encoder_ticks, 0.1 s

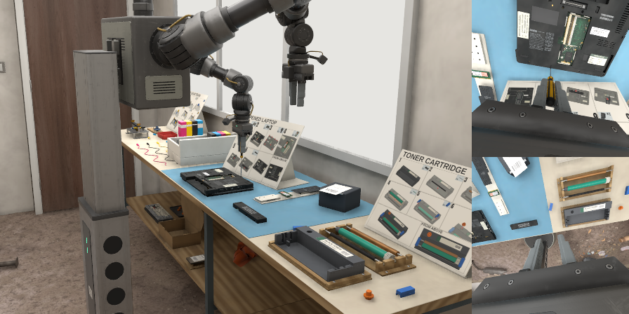R joints 128 40 -123 123 -69 20 -12, 449 -291 1242, 0 0 -100, -1 -100 0, 30. L joints 78 28 -106 75 -67 -5 132, 566 270 959, 0 0 -100, 10 100 0, 14. Torso joints 932. Base. Camera -498 -1609 1457, 47 85 -24, 88 -48 0
3503,2505,645,3446,1265,2272,1915,30,2938,2371,845,2901,1286,1996,3545,14,932,0,0,2048

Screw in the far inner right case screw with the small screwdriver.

3503,2505,645,3447,1265,2272,1915,30,2937,2374,845,2902,1289,1995,3544,0,932,0,0,2048
